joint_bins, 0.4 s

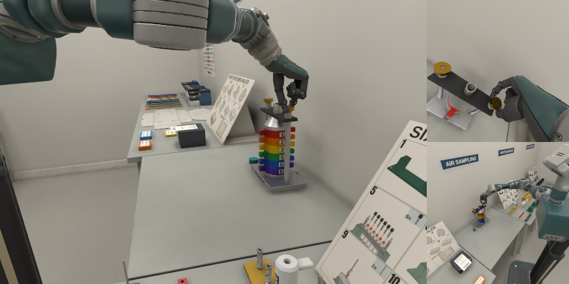R joints 67 70 -70 101 49 -70 63, 577 -371 238, 0 0 -100, 89 -45 0, 4, tips 0 34 124, 31 60 124, 6 45 69, -10 42 62, -21 41 56. Torso joints 751. Base. Camera -11 -833 388, 56 77 -31, 80 -60 -5

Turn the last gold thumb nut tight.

128 128 128 128 128 128 128 0 133 129 128 127 126 127 128 128 128 128 128 128 128 128 128 128 128 128 128
